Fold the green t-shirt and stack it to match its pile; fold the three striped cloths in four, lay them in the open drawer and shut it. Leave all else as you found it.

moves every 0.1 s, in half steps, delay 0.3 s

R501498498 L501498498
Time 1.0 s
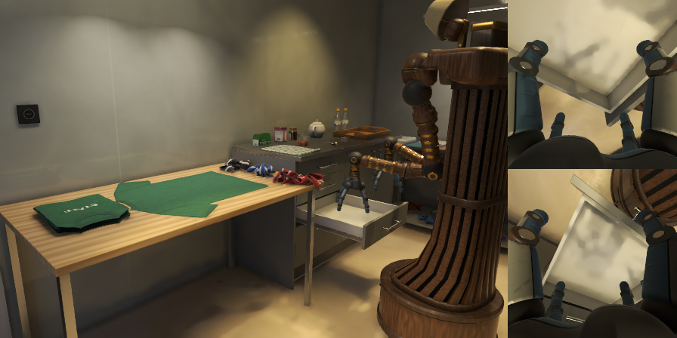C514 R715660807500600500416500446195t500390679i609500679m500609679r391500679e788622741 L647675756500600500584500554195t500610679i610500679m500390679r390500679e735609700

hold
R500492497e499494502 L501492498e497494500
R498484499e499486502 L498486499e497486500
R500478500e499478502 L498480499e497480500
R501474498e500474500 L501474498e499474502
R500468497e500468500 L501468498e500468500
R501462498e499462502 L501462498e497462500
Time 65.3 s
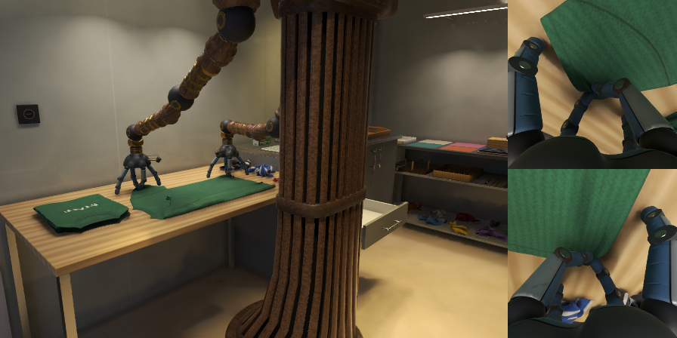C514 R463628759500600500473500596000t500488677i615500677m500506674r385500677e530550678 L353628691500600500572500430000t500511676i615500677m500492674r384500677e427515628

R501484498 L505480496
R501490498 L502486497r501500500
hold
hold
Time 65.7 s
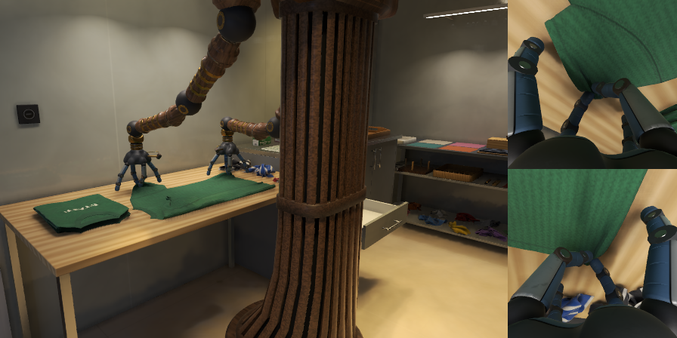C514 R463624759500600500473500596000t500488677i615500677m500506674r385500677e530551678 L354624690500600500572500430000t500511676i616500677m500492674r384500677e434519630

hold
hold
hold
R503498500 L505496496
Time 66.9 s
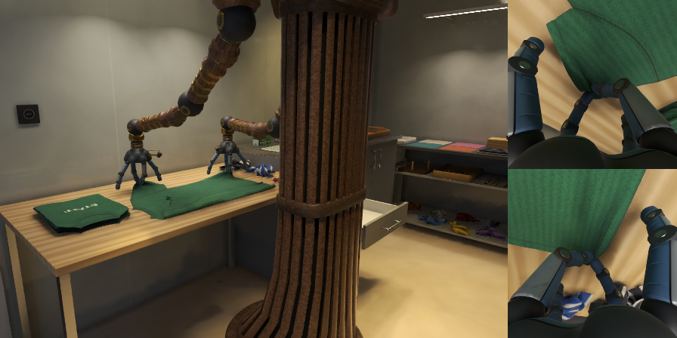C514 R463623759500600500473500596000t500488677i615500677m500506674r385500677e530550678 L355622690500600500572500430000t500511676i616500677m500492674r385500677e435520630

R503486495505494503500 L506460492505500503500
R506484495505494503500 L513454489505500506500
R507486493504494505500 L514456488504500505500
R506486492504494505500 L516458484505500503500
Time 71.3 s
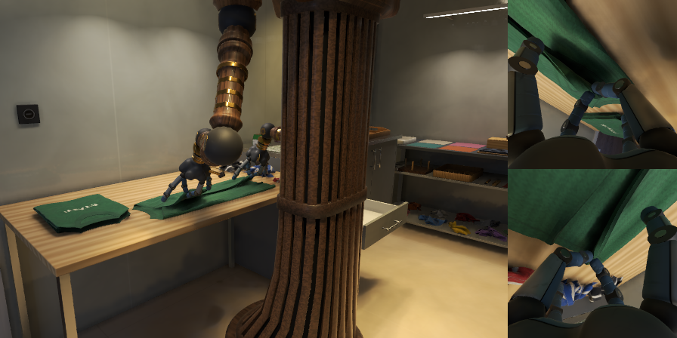C514 R496621727467589532440454565000t500489677i615500677m500506674r385500677e593562631 L430616617465587534563549439000t500511676i616500677m500492674r385500677e479544492

L504508498502500501500e501500498
L503500500
hold
hold
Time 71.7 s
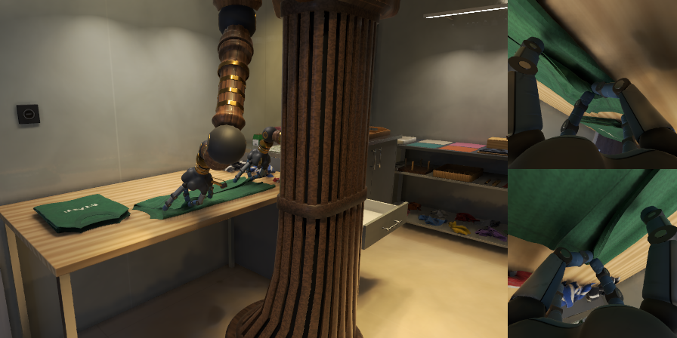C514 R496624727465587535438450561000t500489677i615500677m500506674r385500677e596561629 L431624615462585537561553440000t500511676i616500677m500492674r385500677e481543491

hold
L500498500
L499500502
hold
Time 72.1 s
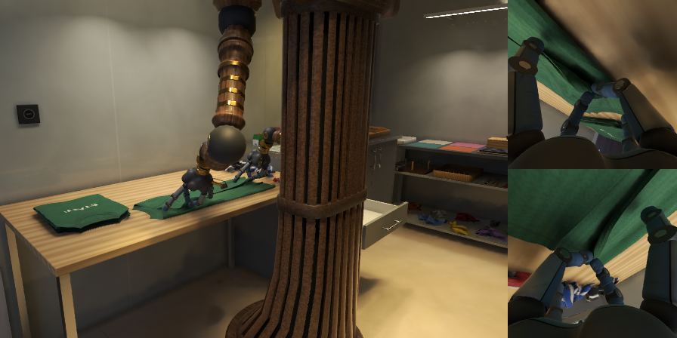C514 R496624727464587535438450560000t500489677i615500677m500506674r385500677e596561629 L431624615462585537561553441000t500511676i616500677m500492674r385500677e481543490

hold
hold
hold
hold
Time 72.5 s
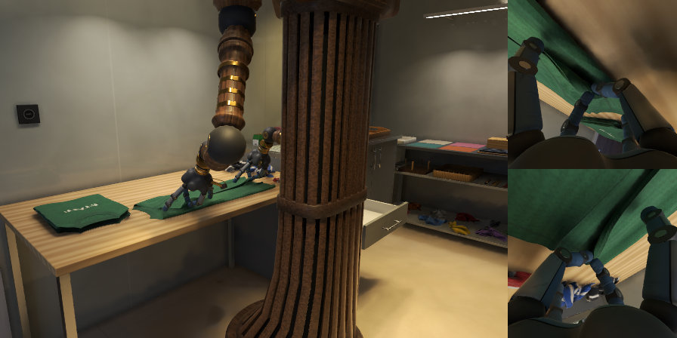C514 R496624727464587535438450561000t500489677i615500677m500506674r385500677e596561629 L431624616462585537561553441000t500511676i616500677m500492674r385500677e481543491

hold
hold
hold
hold
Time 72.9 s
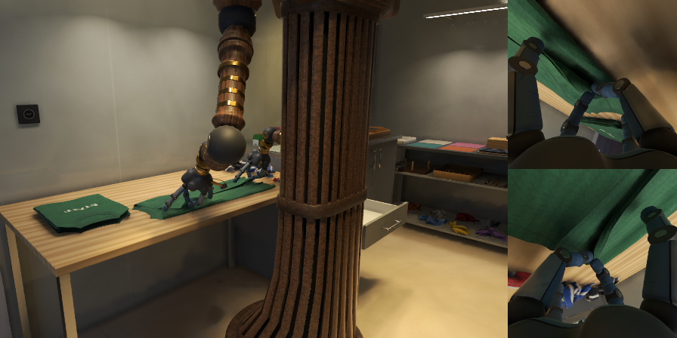C514 R496624727464587535438450561000t500489677i615500677m500506674r385500677e596561629 L431624616462585537561553441000t500511676i616500677m500492674r385500677e481543491

hold
Rt500524482i502500499m500469474r498500499 Lt500476482i502500499m500532474r497500499
Rt500512491i513500494m500485488r487500493 Lt500489491i513500493m500516488r487500494
Rt500494500i519500490m500508501r474500485 Lt500506500i523500487m500494501r475500485
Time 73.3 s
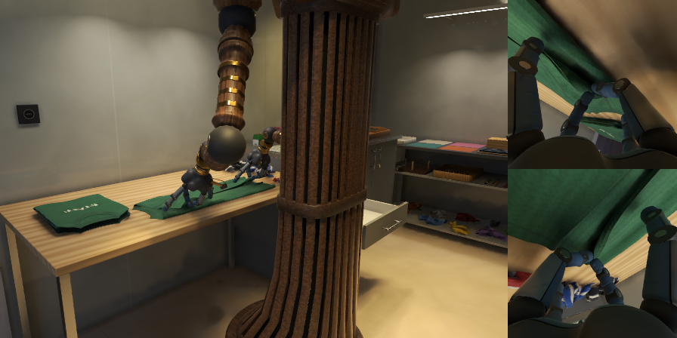C514 R496624727464587535438450561000t500489677i615500677m500506674r385500677e596561629 L431624616462585537561553441000t500511676i616500677m500492674r385500677e481543491

Rt500487502i523500486m500518504r478500487 Lt500513503i527500482m500484505r478500486
Rt500486503i517500488m500521506r484500489 Lt500514504i518500487m500481506r482500487
Ri513500490m500516505r491500492 Li510500492r490500492
Rt500497501m500506502 Lt500503501m500494502r494500495
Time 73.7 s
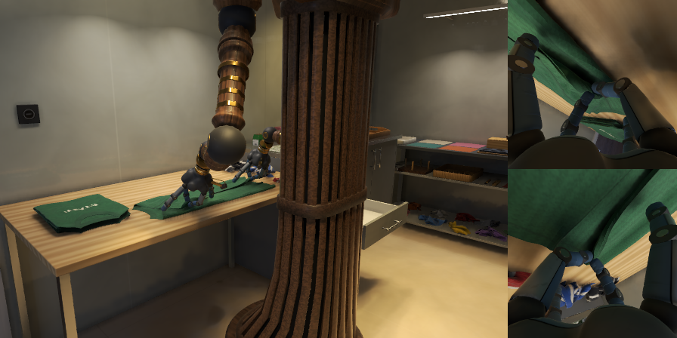C514 R496624727464587535438450561000t500488676i626500672m500507673r373500671e596561629 L431624616462585537561553441001t500512676i627500671m500492673r373500672e481543491

Lm500499500
Rt500501500m500499500 Lm500501500
hold
hold
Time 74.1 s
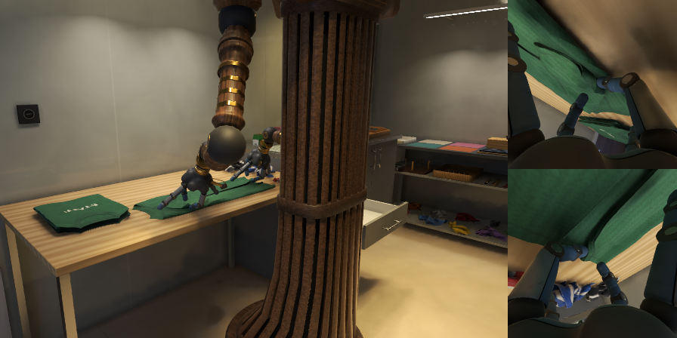C514 R496624727464587535438450560032t500474679i645500659m500526679r356500659e596561629 L431624616462585537561553441032t500526679i646500657m500474679r355500659e481543491

R504492498 L504492498
R508484496 L506484495
R509482494 L507480493
R507482493 L507480493
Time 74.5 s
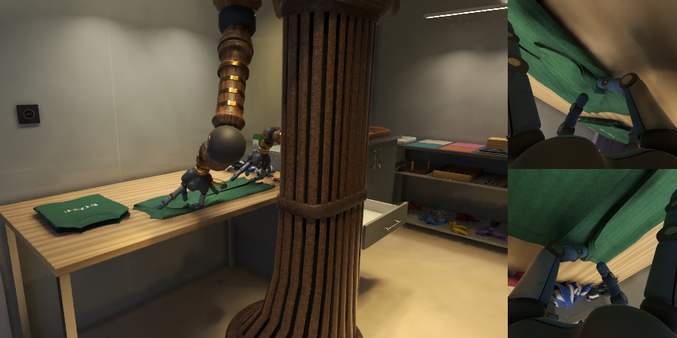C514 R496624727464587535438450561031t500475679i646500658m500525679r354500657e596561629 L431624616462585537561553441031t500525679i646500657m500475679r354500658e481543491

R507482493 L507482493
R504480491t500499500m500501500 L506480495t500501500m500499500
R489468477499492494500 L500468493493510500500
R475456460499482487500t500498500m500502500 L496456492486520500500t500502500m500498500e453488494
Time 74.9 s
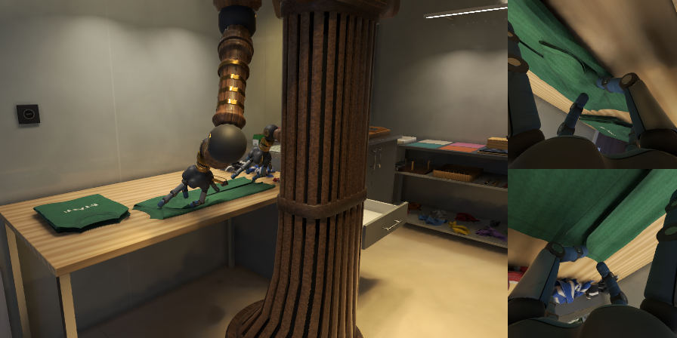C514 R498620725464587535438450560031t500475679i646500658m500525679r354500657e597561628 L432620614462585537561553441030t500525679i646500658m500475679r354500658e482541489

R465448453499478484500 L495450494484524498500e443488497
R463448452498480486500t500498500m500502500 L495448494484524498500m500498500e448492500
R466450451498480486500 L495448494484524498500t500501500e450494504
R466448451498478486500t500498500m500502500 L495448494484524498500t500502500m500498500e450496509
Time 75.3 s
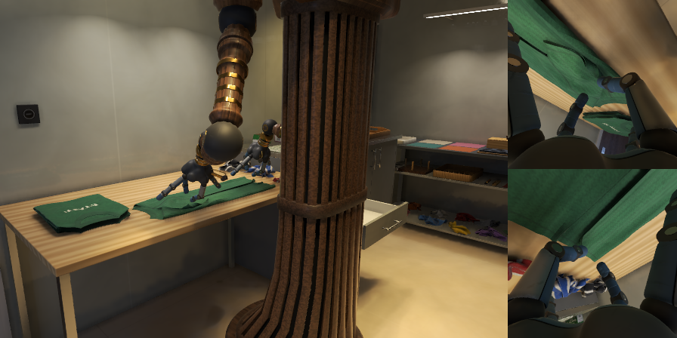C514 R495613720466588532432453556033t500474679i646500658m500526679r354500657e597561629 L432613613465587535556549433032t500526679i646500658m500474679r354500658e477539487

R468448452498478486500m500502500 L495448494484522498500m500498500e452498512
R465448453498480486500t500498500m500502500 L497450493484522498500
R465448453496480485500m500502500 L497450493484524498500t500502500m500498500
R466448451496480485500t500498500m500502500 L497448493483524500500
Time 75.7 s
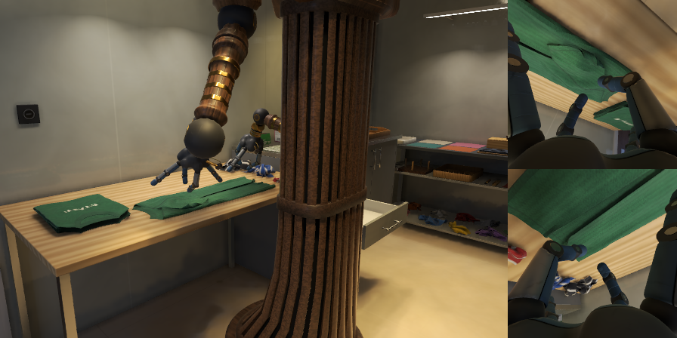C514 R488602709471592527419462544037t500472679i646500658m500528679r354500657e592562634 L431602611473591530542540419036t500528679i646500658m500472679r354500658e466537487

R466450451498480486500t500498500m500502500 L497448493483524500500t500502500m500498500
R471454455498480486500 L496452495484522498500m500498500e454502526
R482470473499488492500 L498470496491512499500
hold
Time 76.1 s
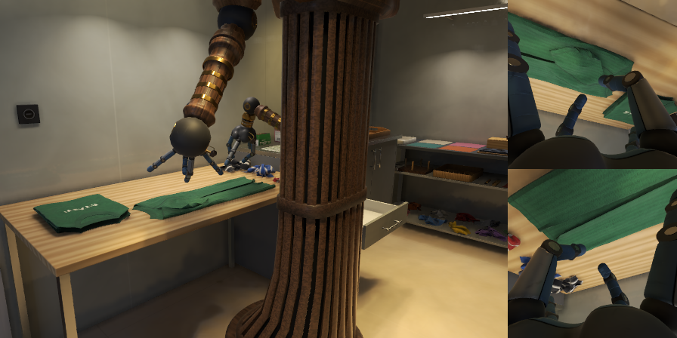C514 R480591698477595521410471532041t500470679i646500658m500530679r354500657e581564640 L430591609479595523526528408040t500530679i646500658m500470679r354500658e456537491

R503498500 L504500501499500502500
hold
R503498500
hold
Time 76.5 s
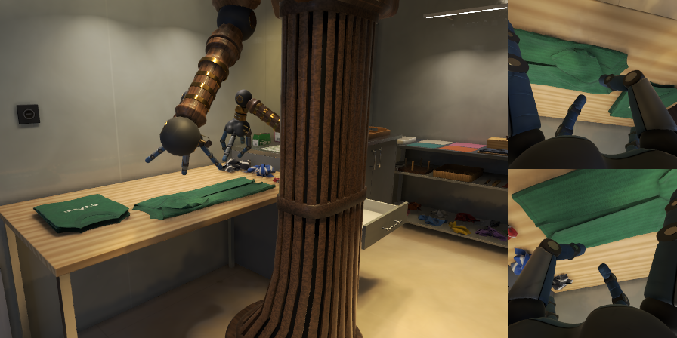C514 R475585692482596519405477523044t500468679i646500658m500531679r354500657e574564643 L429584608482597519516522404043t500531679i646500658m500468679r354500658e450537494

Lt500504501i498500501m500496501r502500501
Lt500523506i490500508m500478506r510500508
L503498500t500548506i478500515m500450506r522500515
Lt500562501i470500518m500433500r530500518
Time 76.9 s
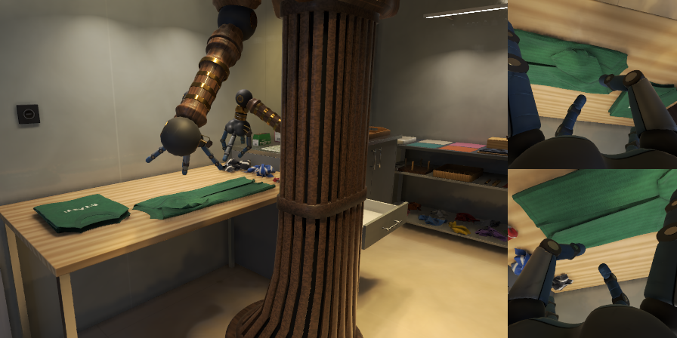C514 R475584692481597519405477523044t500468679i646500658m500531679r354500657e573564643 L429585608482597518516521404043t500531679i646500658m500468679r354500658e450537494

Lt500553495i473500514m500442494r527500514
Lt500534493
Lt500517495
hold
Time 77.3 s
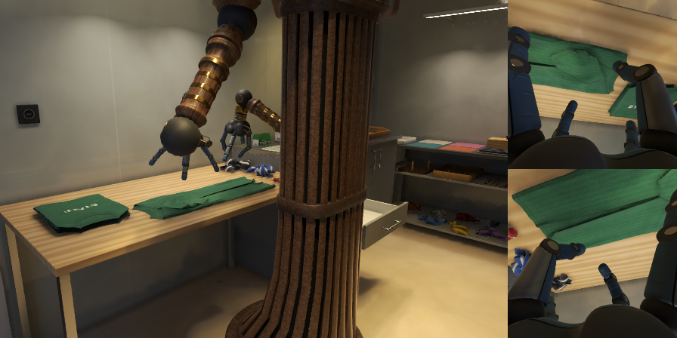C514 R475584692481597518405477523044t500468679i646500658m500531679r354500657e573564643 L429585608482597518516521404131t500576686i627500671m500425686r373500671e450537494

Lt500503499
Lt500499500
Rt500491503i496500503m500510503r504500504
Rt500467507i486500511m500534507r515500511
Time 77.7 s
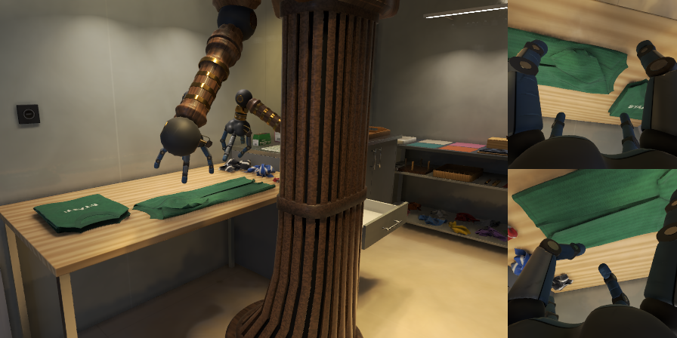C514 R475584692481597518405477523044t500468679i646500658m500531679r354500657e573564643 L429585608482597518516521404195t500610679i610500679m500391679r390500678e450537494

Rt500439505i473500517m500560505r527500518
Rt500437498i470500517m500566497r531500517
Rt500456493i477500511m500549493r523500511
Rt500476493i488500505
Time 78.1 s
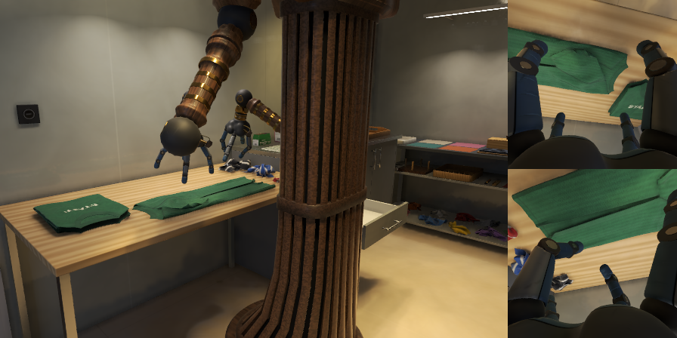C514 R475584692481597518405477523065t500457683i641500662m500542682r358500661e573564643 L429585608482597518516521404195t500610679i610500679m500390679r390500679e450537494

hold
hold
Rt500500499
Rt500502500 B500502503
